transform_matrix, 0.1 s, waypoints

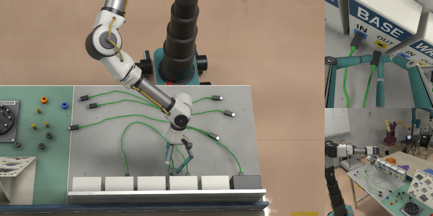R 686 -134 52, 57 -13 -81, -17 -99 4, 8, tips 0 -20 197, 7 2 201, 2 3 198. Base. Camera 1171 -298 1753, -40 8 -91, 11 99 4
matrix: 0.806 -0.168 0.568 0.686 -0.114 -0.985 -0.129 -0.134 0.581 0.039 -0.813 0.052; gripper: 0.008; thumb: 0.000 -0.020 0.197; index: 0.007 0.002 0.201; middle: 0.002 0.003 0.198
base: 0.000 0.000 0.000

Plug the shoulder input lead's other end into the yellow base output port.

matrix: 0.758 -0.246 0.604 0.687 -0.190 -0.969 -0.155 -0.133 0.624 0.003 -0.781 0.052; gripper: 0.068; thumb: 0.000 0.017 0.181; index: -0.046 -0.026 0.163; middle: 0.045 -0.026 0.165
base: 0.000 0.001 0.000
